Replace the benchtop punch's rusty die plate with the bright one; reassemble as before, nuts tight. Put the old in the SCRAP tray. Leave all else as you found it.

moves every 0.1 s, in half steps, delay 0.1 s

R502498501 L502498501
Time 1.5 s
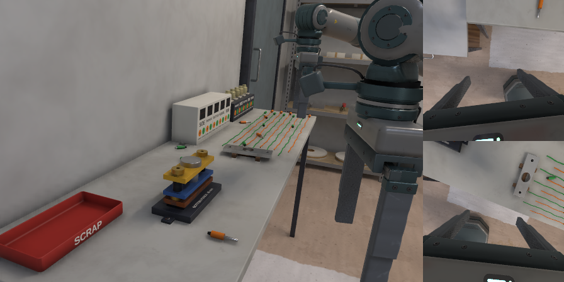C517 R567549494500600500516500599128e643493532 L547562343500600500516500599128e611506287

R502494501 L502494501
R502484501e495488496 L502484501e496488505
R504468501e495472496 L502466501e496470505
R504448501e495456496 L502448501e496454505
R504436501e495446495 L504434501e496446505
R502432501e495444495 L504434501e496444507
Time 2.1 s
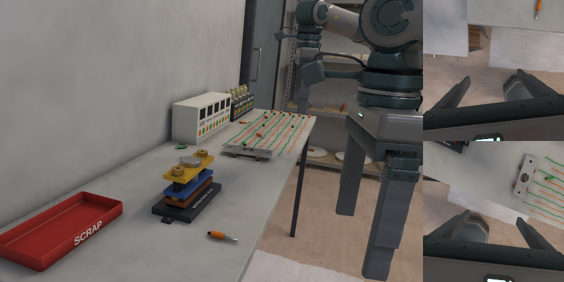C517 R567545495500600500516500599128e643489532 L547558343500600500516500599128e611502287

R502436499e494444492 L502434501e496444507
R502444501e495450495 L502444499e496448505
R502448501e495452495 L502446499e496450505
R502452501e495454496 L502452501e496454505
R502448501e495452496 L502448501e495452505
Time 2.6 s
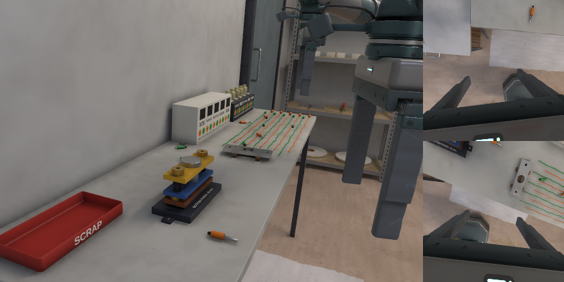C517 R567532495500600500516500599128e643478532 L547545343500600500516500599128e611491288

R502446499e495450496 L502446501e495448505
R502442501e495448496 L502442501e496446505
R504446501e495450496 L504446501e496448505
R504454501e494454498 L504454501e495454503
R504470501e494468498 L504470501e495466503
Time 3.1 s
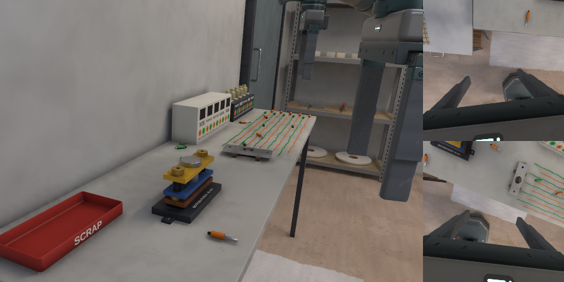C517 R567521494500600500516500599128e643467532 L547534343500600500516500599128e611480288

hold
R502496501
hold
L502496501
hold
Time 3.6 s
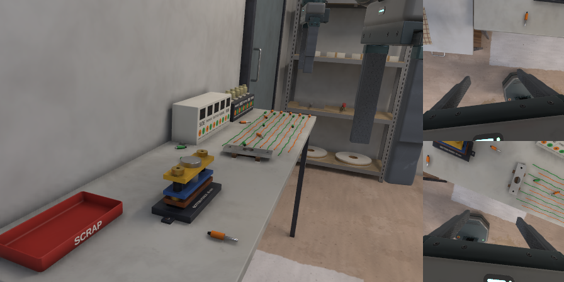C517 R567518495500600500516500599128e643462532 L547531343500600500516500599128e611475287

hold
hold
B504500500
B510500499
B518500498
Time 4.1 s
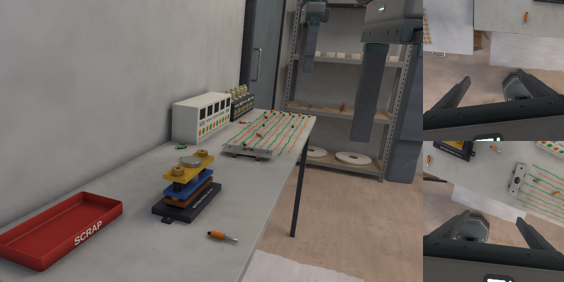C517 R567517495500600500516500599128e643462532 L547530343500600500516500599128e611475287

B524500497
B531500496
B536499496
B542499496
B546500495
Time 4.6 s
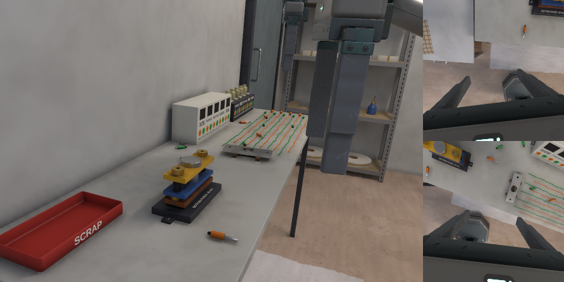C517 R552518499500600500517500598128e630462535 L531531348500600500517500599128e596475291

B549500494
B552499494
B554499494
B556500494
B556500494
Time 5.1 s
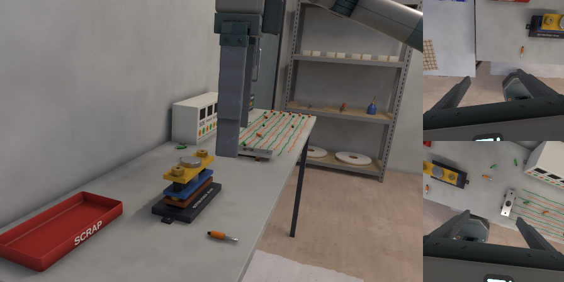C517 R528518508500600500520500598128e608462542 L503531357500600500519500598128e568475298

B555499494
B553499494
B551499494
B548500495
B543500495
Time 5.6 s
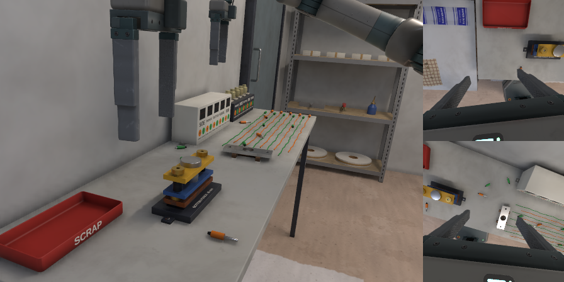C517 R503518517500600500522500598128e583462550 L475531367500600500521500598128e538475307

B538500496
B533500496
B527500497
B521500497
B514500499
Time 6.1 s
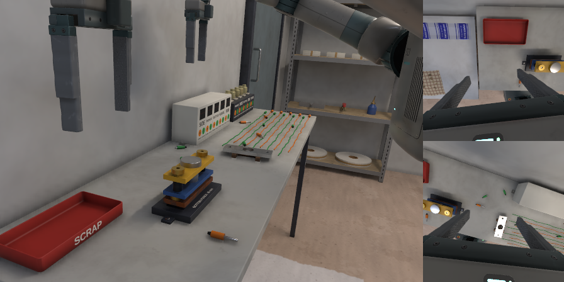C517 R486518523500600500523500597128e566462555 L457531373500600500523500597128e518475313

B507500499
hold
hold
hold
hold
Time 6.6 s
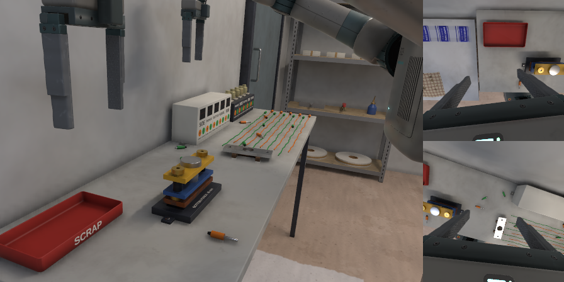C517 R485517524500600500523500597128e563462556 L455530374500600500523500597128e514475314

hold
hold
hold
hold
R520512503500500500497 L512500516500522500500
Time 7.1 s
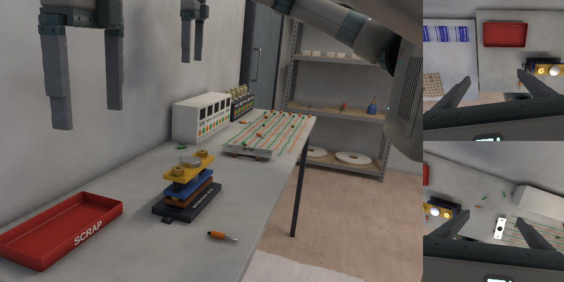C517 R484518524500600500523500597128e563462556 L454531374500600500523500597128e514475314

R535528508500502500491 L520506534500548500500
R560550514 L532512558500580500500
R578562519500502500493 L542512576500606500496e478510533
R594574521500502500500 L549514588500622500500e477508539
R602580522500502500494 L551516595500632500500e475506545
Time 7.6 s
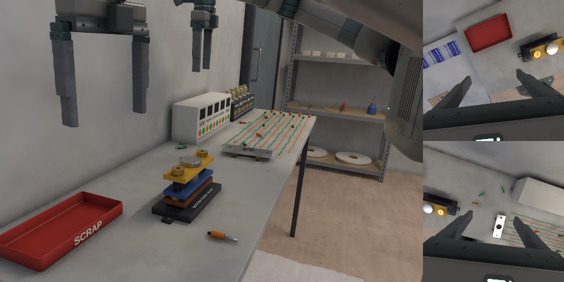C517 R494526526500600501524499597112e569465562 L459533383500600500564500577124e512476316

R604582522498504499500 L551518595500634500500
R604584522498504499493 L551518595500636500500
R604584522 L551518593500636500500
R604584520498502499494e576544550 L551518593501636498496e470520562
R604582520 L551518593501636498500e472516565
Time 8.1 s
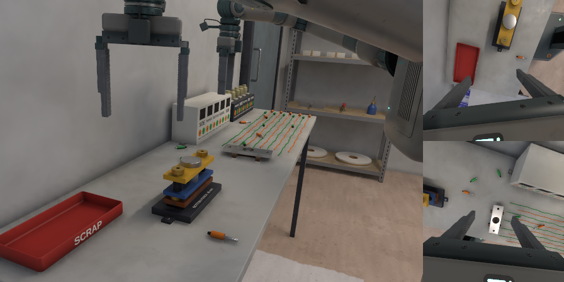C517 R515543531500600500526500596093e585475576 L469537403500600499600500490123e507479326

R604582520501504498494 L551518593501636498500e473516567
R600578519 L551518595502636501500e475516570
R593574517501504498497 L551518595502636501497e476518572
R575560514 L551518593502636501500e477520577
R559546510 L551518593500636500500e478522579
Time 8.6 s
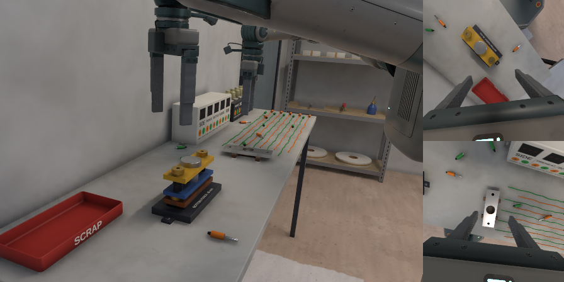C517 R535560535500600500529500596084e602484585 L480541423500600499547500412117e501481340

R536526506 L551518593500636500500e481520586
L551518593501636498497e483524585
L549518592501636498500e486522588
L549518592502636499500e490522591
L550518588502634501500
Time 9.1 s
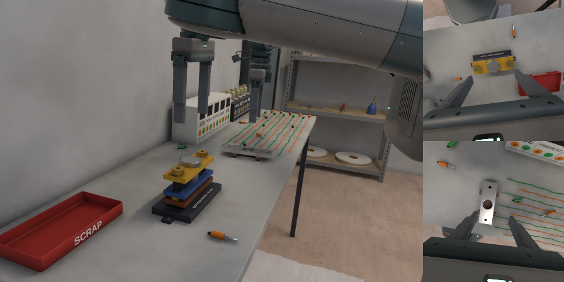C517 R541565536500600500529500596084e608488587 L490545443500600499453499412114e498485357

L547516585502626501500
L541512571502606501500
L531510554500580500497
L519504530500548500497
L509502513500524500500
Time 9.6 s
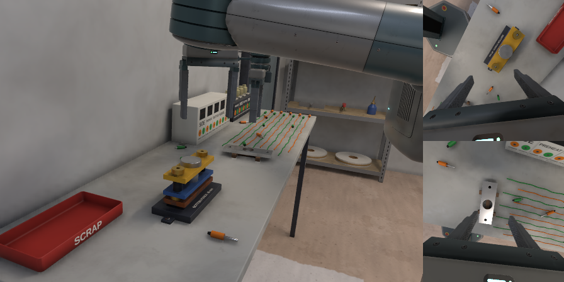C517 R541565536500600500529500596084e608488587 L498548459500600500404500471111e497489373

L504500501
hold
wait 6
R503496497 L504496495
R504496495
hold
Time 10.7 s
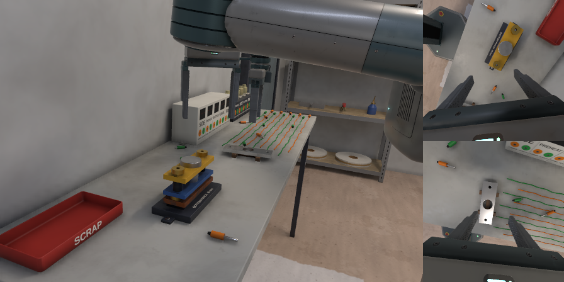C517 R541565536500600500529500596084e608488587 L499548460500600500403500477111e497490375

hold
L501498496
hold
hold
L500516494500498500483
L496538493500498500460e498518493
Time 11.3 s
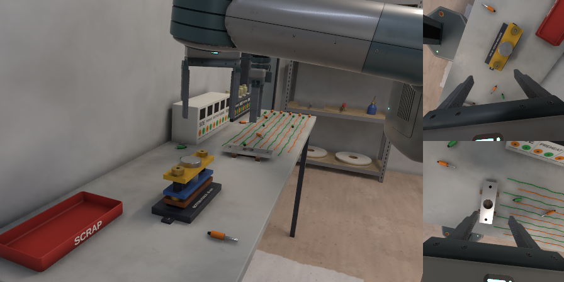C517 R541565536500600500529500596084e608488587 L499548459500600500403500477111e497490375

L491566487500498500463
L488584484502496501473
L486592484
L489590487
L494576492500498500500
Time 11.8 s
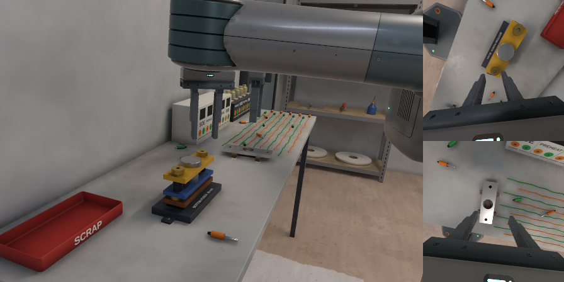C517 R541565536500600500529500596084e608487587 L497563457500600500403500475044e496497372

L497560495
L501536496
hold
hold
hold
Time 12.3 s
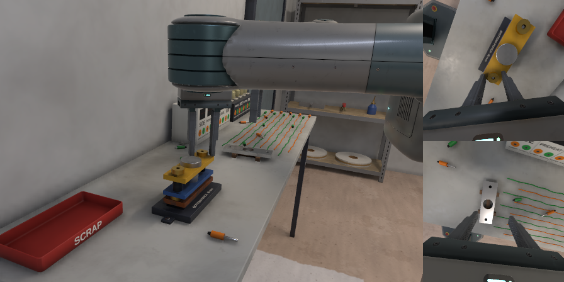C517 R541565536500600500529500596084e608488587 L496573456500600500403500474044e496504371

L502498499500500500460
L502498499500500500460
L502498499500500500468
L501498498
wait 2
L501498498502482501500
L501498498502458501500
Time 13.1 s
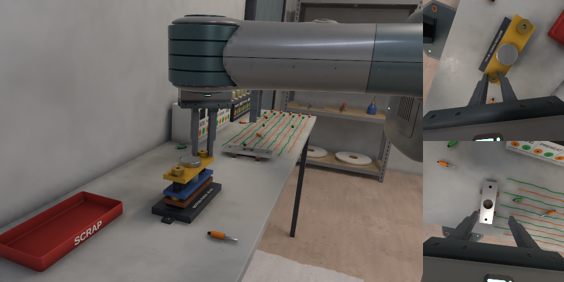C517 R541565536500600500529500596084e608488587 L496573456500600500403500475029e496505371

L501498498502418501500e500500500
L501498498500384500500
L501498498500362500500
L501498498500354500500
L501498498500352500500e500502500
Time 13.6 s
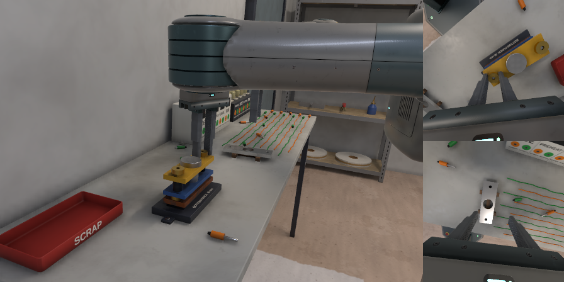C517 R541565536500600500529500596084e608487587 L496573456500600500433500426029e496505371

L501498498500352500500
L501498496499352502500
L501498496499350502500
L501498496499350502500
L501498496500350500500e500504500
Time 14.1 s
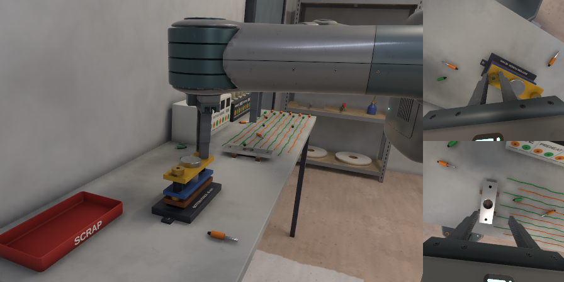C517 R541565536500600500529500596084e608488587 L496573456500600500532500405029e496506371

L501498496500352500500
L501498496500352500500
L501498496500350500500
L501498496500350500500
L501498496500350500500e501506504
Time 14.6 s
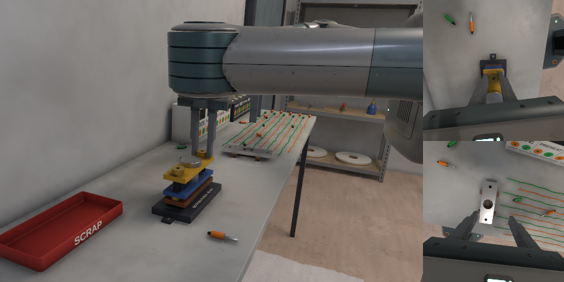C517 R541565536500600500529500596084e608488587 L496573457500600500598500483029e496507371

L501498496500352500500
L501498496500352500500
L501498496500352500500e500504506
L503498497500350500500
L503498497500350500500
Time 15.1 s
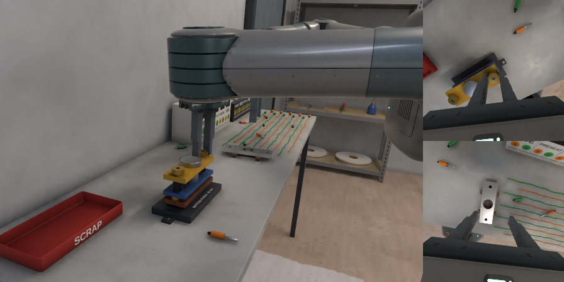C517 R541565536500600500529500596084e608487587 L496573456500600500563500578029e496508371

L503498497500350500500
L503498497500352500500e501508504
L503498497500352500500
L503498497500352500500e500504506
R502498499 L503498497500354500500
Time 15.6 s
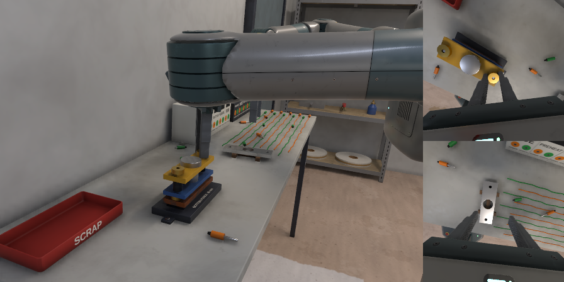C517 R541565536500600500529500596084e608487587 L496573456500600500462500593029e496509371

L503498497500364500500
L503498497500404500500
hold
L502498499500482500500
hold
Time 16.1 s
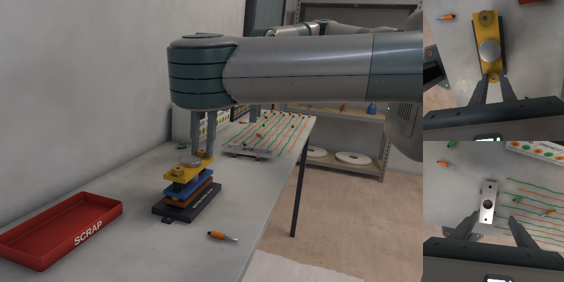C517 R541565536500600500529500596084e608488587 L496573456500600500406500535029e497511371

hold
hold
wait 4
L502498499500546500512
L502498499500592500500e499492502
L502498499500630500500
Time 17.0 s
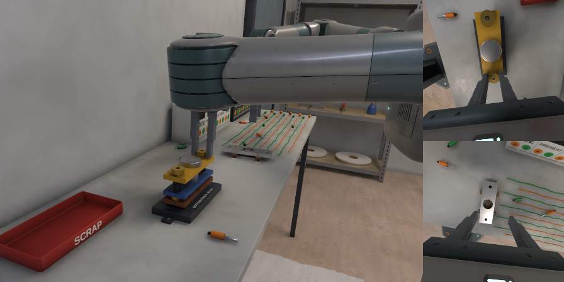C517 R541565536500600500529500596084e608488587 L496573456500600500407500537030e497511371

L502498499500642500500
L501498498500646500500
L501498498500648500500e499490502
L501498498500650500500
L501498498500650500500
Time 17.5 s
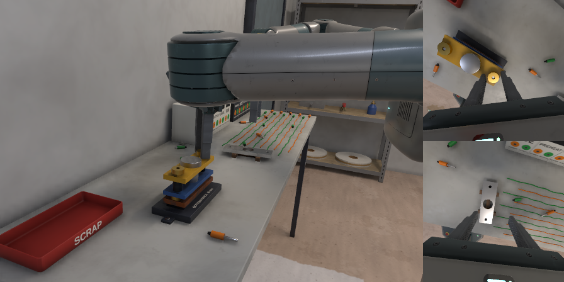C517 R541565536500600500529500596084e608488587 L496573457500600500469500595041e496509371

L503498497500650500500
L503498497500648500500
L503500497500648500500e499492502
L501500498500648500500
L501498498500648500500
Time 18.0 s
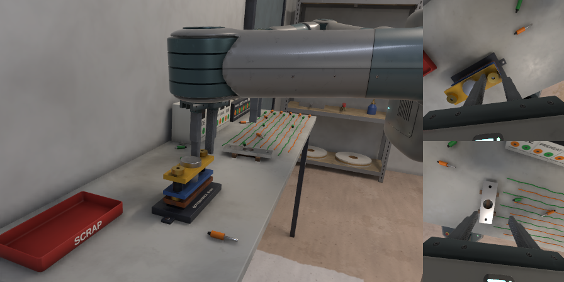C517 R541565536500600500529500596084e608487587 L496573456500600500576500565041e496508371

L501498498500650500500
L501498498500650500500
L501498498500650500500e500494506
L502498499500648500500
L502498499500648500500
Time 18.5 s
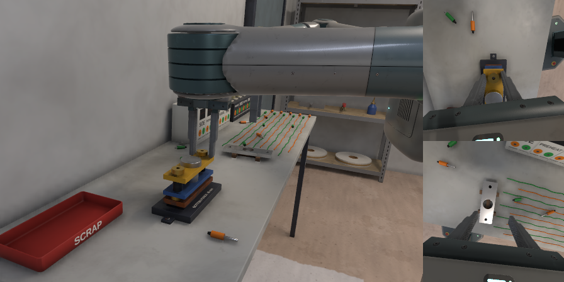C517 R541565536500600500529500596084e608487587 L496573457500600500594499465041e496507372

L503500497500648500500
L501500496500650500500
L501498496502650501500e499496502
L501498498502650501500
L502498499502648501500
